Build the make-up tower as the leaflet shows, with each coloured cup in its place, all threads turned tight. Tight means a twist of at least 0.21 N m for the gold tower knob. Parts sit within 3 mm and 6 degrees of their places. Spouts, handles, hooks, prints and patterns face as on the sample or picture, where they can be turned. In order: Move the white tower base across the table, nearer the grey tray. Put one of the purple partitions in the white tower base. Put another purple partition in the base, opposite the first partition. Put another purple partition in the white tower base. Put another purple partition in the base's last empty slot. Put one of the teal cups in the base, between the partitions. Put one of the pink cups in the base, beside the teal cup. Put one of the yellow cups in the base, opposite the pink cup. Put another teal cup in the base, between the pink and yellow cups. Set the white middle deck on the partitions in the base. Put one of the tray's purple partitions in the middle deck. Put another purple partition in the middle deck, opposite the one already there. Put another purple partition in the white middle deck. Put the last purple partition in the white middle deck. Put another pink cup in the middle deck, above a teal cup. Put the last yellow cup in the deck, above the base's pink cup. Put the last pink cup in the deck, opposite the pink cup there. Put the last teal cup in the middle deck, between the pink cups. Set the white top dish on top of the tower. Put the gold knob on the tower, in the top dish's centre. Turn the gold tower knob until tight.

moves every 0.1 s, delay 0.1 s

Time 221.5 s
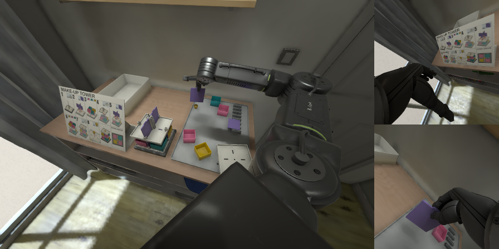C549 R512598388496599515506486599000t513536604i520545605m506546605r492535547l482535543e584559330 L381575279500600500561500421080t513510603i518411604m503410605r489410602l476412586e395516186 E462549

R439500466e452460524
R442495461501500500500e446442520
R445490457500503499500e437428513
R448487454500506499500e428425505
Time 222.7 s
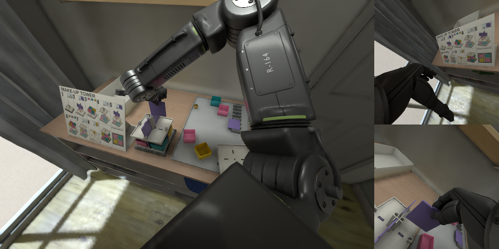C549 R469592355499599516522484596000t512536604i520545605m506546605r492536547l482535543e531515330 L381575279500600500561500421080t513510603i518411604m503410605r489410602l476412586e396515186 E462549

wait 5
R502500500
hold
hold
hold
R501502499501503499500e491498497
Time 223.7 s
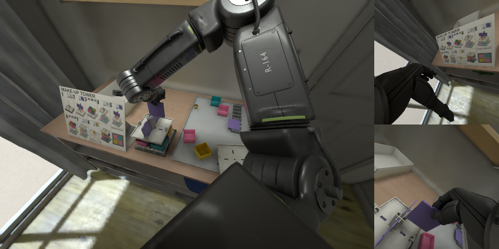C549 R469592355499599516522485596000t512536604i520545605m506546605r492536547l482535543e531515330 L381575279500600500561500421080t513510603i518411604m503410605r489410602l476412586e396516186 E462549

R500504498501505498500e483496494
R499505498502507497500e477495491
R499506498502507497500e477495491
R499506498e480496491
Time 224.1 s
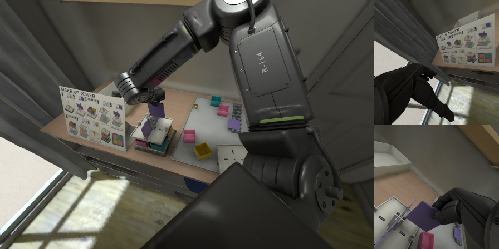C549 R469593355502599517527483595000t512536604i520545605m506546605r492536547l482535543e525514327 L381575279500600500561500421080t513510603i518411604m503410605r489410602l476412586e395516186 E462549

R500507499e485497493
R501508499500501499500e488498494
R502508500t506539472m497476483e490498495
R502508500
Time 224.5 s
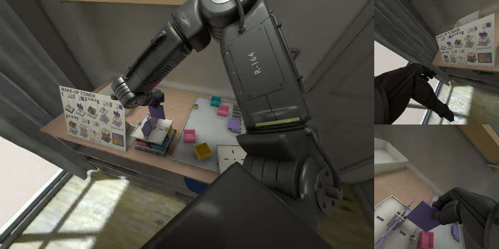C549 R468596355504598518529482594000t512536604i520545605m506546605r492536547l482535543e521512325 L381575279500600500561500421080t513510603i518411604m503410605r489410602l476412586e396515186 E462549

R502506499
R501505499
hold
hold
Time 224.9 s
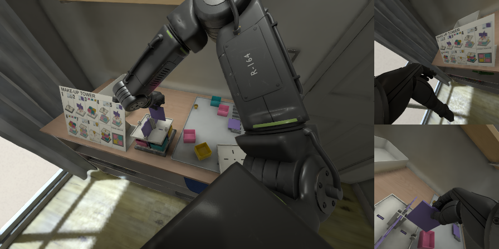C549 R469598355505598518529482594000t512536604i520545605m506546605r492536547l482535543e520513325 L381575279500600500561500421080t513510603i518411604m503410605r489410602l476412586e396515186 E462549

hold
hold
R500507500
R499514500500499500500
R499521501
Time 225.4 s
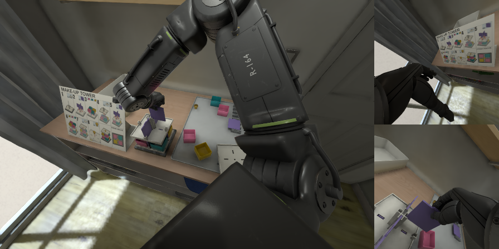C549 R468599355505598518529482594000t512536604i520545605m506546605r492536547l482535543e519514326 L381575279500600500561500421080t513510603i518411604m503410605r489410602l476412586e396516186 E462549

R499523501
R500523500
R501521499
R502516499e491509502
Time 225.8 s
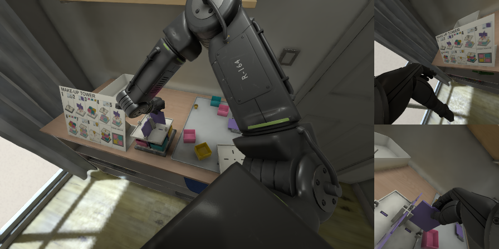C549 R468606355505598518529482594000t512536604i520545605m506546605r492536547l482535543e516518327 L381575279500600500561500421080t513510603i518411604m503410605r489410602l476412586e396515186 E462549

R502512499
R501509499
R501507499
R501506500
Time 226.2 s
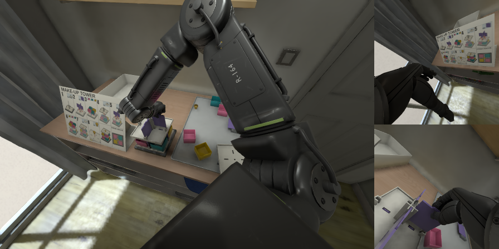C549 R468611355505598518529482594000t512536604i520545605m506546605r492536547l482535543e514520328 L381575279500600500561500421080t513510603i518411604m503410605r489410602l476412586e396516186 E462549

R502507500
R502509500
R502511499
R501512499
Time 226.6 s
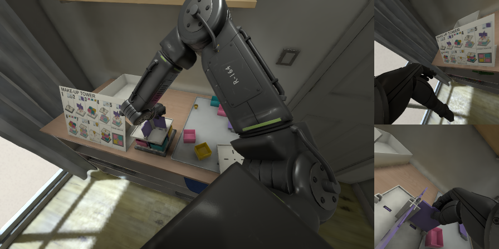C549 R468613355505598518529482594000t512536604i520545605m506546605r492536547l482535543e513522328 L381575279500600500561500421080t513510603i518411604m503410605r489410602l476412586e396516186 E462549

R501512499
R501509500
hold
hold
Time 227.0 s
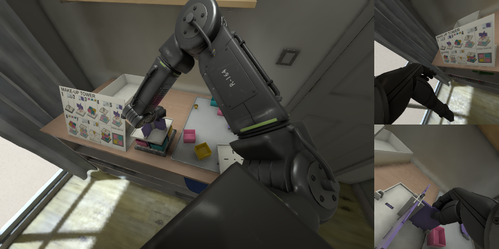C549 R468617355505598518529482594000t512536604i520545605m506546605r492536547l482535543e512524329 L381575279500600500561500421080t513510603i518411604m503410605r489410602l476412586e396516186 E462549

R502500499
hold
hold
Rt502522489i497487494m499487492
R501500500t499500500i500499500m500499500
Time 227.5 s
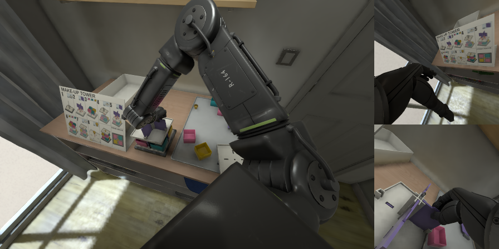C549 R468618355505598518529482594000t512535604i521545605m505546605r492536547l482535543e512524329 L381575279500600500561500421080t513510603i518411604m503410605r489410602l476412586e396516186 E462549

Rt500499500i500501500m501501500
Rt501500500i499502500m503502500
R502499499t501500499i500502499m501502499
R502497499t500499500i500503500m500503500
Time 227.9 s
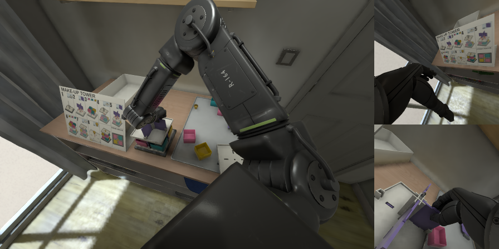C549 R468618355505598518529482594003t513533604i521548605m506548606r492536547l482535543e511525329 L381575279500600500561500421080t513510603i518411604m503410605r489410602l476412586e396516186 E462549

R502490500t500493500i500507500m500506500r500498502l500499503
R501482500t500492500i499506500m500505500r500498503
R503472501t500494500i499503500m500503500r500498505l500498505e510482494
R506465504500498501500t500498500i499500500r500500504l500500503
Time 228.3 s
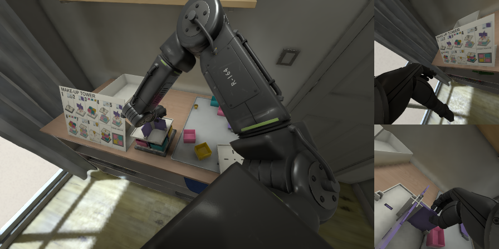C549 R468613355505598518529482594015t512526604i520554605m506553605r492534550l482534546e514522328 L381575279500600500561500421080t513510603i518411604m503410605r489410602l476412586e396515186 E462549

R517461513500494502500m500499500r500500503
R529464524499489504500l500500501e561484508
R542482532499486505500r500500502l500500501e581505520
R552504534499485505500r500500503l501499502e592530527
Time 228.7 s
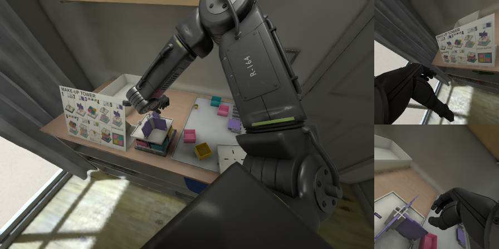C549 R475602361500598517520483597014t512526604i520553605m506552605r492534553l481534548e531516330 L381575279500600500561500421080t513510603i518411604m503410605r489410602l476412586e396516186 E462549

R558525531499487505500l501499502e593549526
R559536526500489505500e589559518
R559542520501491505500e583562507
R559544514502493504500e580563496
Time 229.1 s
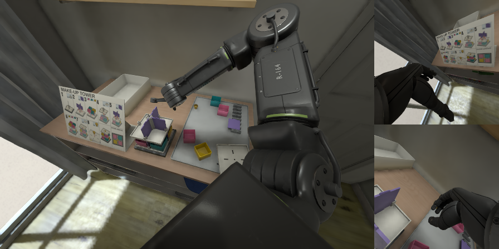C549 R492612370492598516507485599014t512526604i520553605m506552605r492534556l482533550e559532336 L381575279500600500561500421080t513510603i518411604m503410605r489410602l476412586e395516186 E462549

R560545510502495504500e575564486
R561545508502497503500e571562477
R563543506502499503500e565554469
R565541505502501502500e557545463 Le499501502
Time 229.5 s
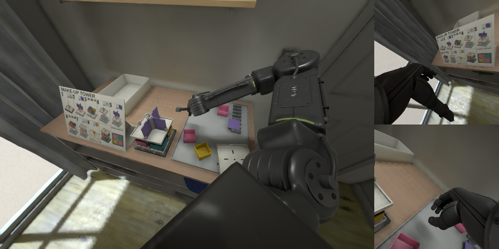C549 R511626374487598517503483599014t512526604i520553605m506552605r492534556l482533550e583552331 L381575279500600500561500421080t513510603i518411604m503410605r489410602l476412586e395515186 E462549

R567537502502502502500e550534460
R569532501502503501500e544522459
R571526501501505501500e539512459
R572520500500506500500e534504461 Le500497502
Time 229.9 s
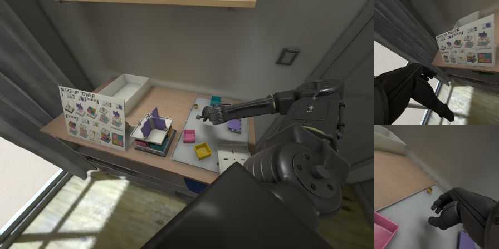C549 R533638375486597519506482598014t512526604i520553605m506552605r492534556l482533550e598562317 L381575279500600500561500421080t513510603i518411604m503410605r489410602l476412586e395516186 E462549

R573511501499508500500e530500461
R574503503499508499500
R572495506498508499500
R568491507498507499500
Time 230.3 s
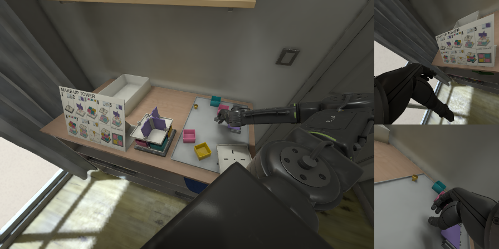C549 R556640376488598518514484598014t512526604i520553605m506552605r492534556l482533550e608561304 L381575279500600500561500421080t513510603i518411604m503410605r489410602l476412586e395515186 E462549

R558491507498506500500
R547492507
R534495505
R524497504500502500500
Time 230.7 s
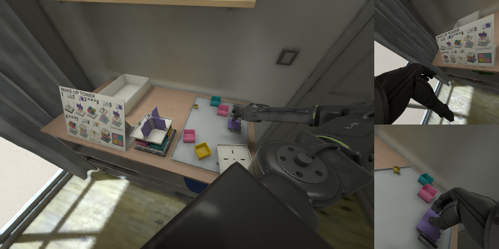C549 R573638379488598517519486597014t512526604i520553605m506552605r492534556l482533550e611558297 L381575280500600500561500421080t513510603i518411604m503410605r489410602l476412586e395515187 E462549

R515499502
R507499500
hold
hold
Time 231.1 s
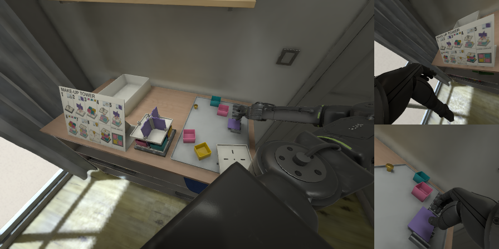C549 R577638379489598517520486597014t512526604i520553605m506552605r492534556l482533550e612558296 L381575279500600500561500421080t513510603i518411604m503410605r489410602l476412586e395515187 E462549

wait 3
R499499499
hold
R498499498
R499499498
hold
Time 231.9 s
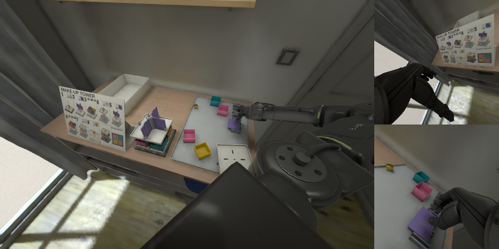C549 R576638379489598517520486597014t512526604i520553605m506552605r492534556l482533550e612558296 L381575279500600500561500421080t513510603i518411604m503410605r489410602l476412586e395515187 E462549

R500499499
hold
R500500499
R500505499500502500500
R499510498500505500500
R498514498500508500500
R498516498500509500500
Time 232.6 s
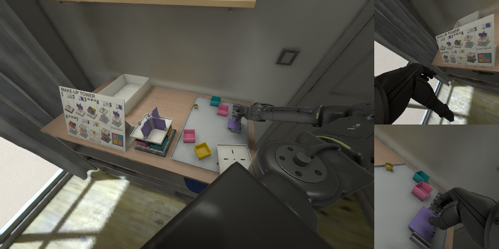C549 R576640379489598517523486596014t512526604i520553605m506552605r492534556l482533550e611559297 L381575280500600500561500421080t513510603i518411604m503410605r489410602l476412586e395515187 E462549

R499517498500509500500
R499515498500508500500
R499510498
hold
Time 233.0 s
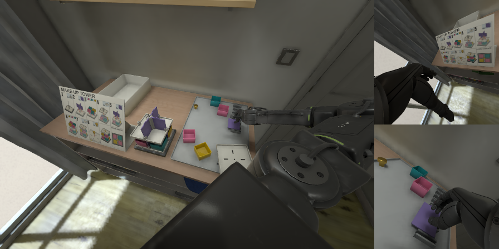C549 R576645379491598518532486594014t512526604i520553605m506552605r492534556l482533550e609561301 L381575279500600500561500421080t513510603i518411604m503410605r489410602l476412586e395515187 E462549

hold
hold
hold
R500500499t500505500i500495500m500495500
hold
